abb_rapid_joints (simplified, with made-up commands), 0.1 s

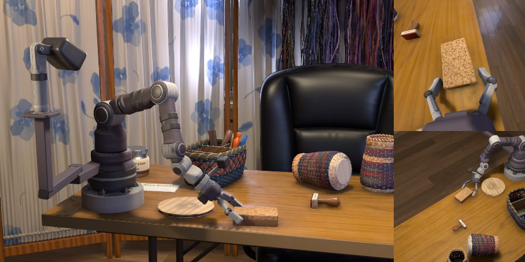R joints 16 64 -12 105 -36 -33 -32, 367 -60 770, 76 11 -64, 14 -99 0, 76. Camera 599 -1331 1216, -26 95 -18, 97 26 -1
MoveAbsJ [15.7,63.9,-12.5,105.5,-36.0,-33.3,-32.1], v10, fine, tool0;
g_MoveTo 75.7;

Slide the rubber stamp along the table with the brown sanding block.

g_MoveTo 45.9;
